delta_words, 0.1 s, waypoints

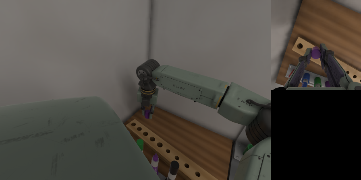R 60 429 486, 5 98 18, 96 0 -27, 23. Base. Camera 1364, 0 52 85, 100 0 0

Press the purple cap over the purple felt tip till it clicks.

R right 3 up 44 near 93 tipnear 1 close 9 B500500500
